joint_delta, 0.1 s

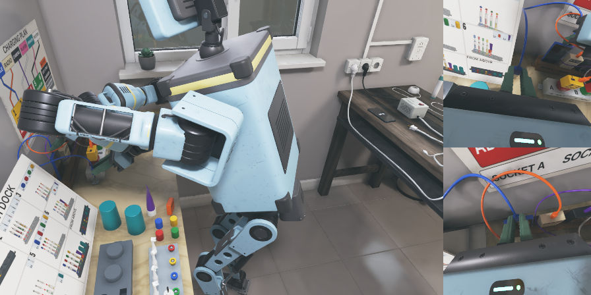R joints 87 -4 -70 74 -150 67 43, 613 147 970, 62 36 -70, 50 -87 0, 11. L joints 125 20 -131 142 -136 112 155, 404 205 969, 75 43 -51, 50 -87 0, 15. Torso joints 453. Base. Camera -177 796 1580, 23 -78 -58, -96 -29 2

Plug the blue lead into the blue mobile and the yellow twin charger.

R501498500495504502496489 L500500500499499499499485 B500500500
